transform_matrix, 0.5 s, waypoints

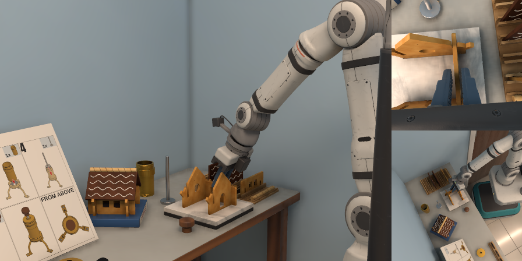R 521 95 72, 44 16 -88, 34 -94 0, 13. Camera -738 961 568, 82 -52 -22, -53 -85 -1
matrix: 0.830 0.336 0.445 0.521 0.298 -0.942 0.155 0.095 0.471 0.004 -0.882 0.072; gripper: 0.013

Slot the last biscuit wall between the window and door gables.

matrix: 0.830 0.352 0.432 0.522 0.320 -0.936 0.148 0.092 0.456 0.015 -0.890 0.089; gripper: 0.017
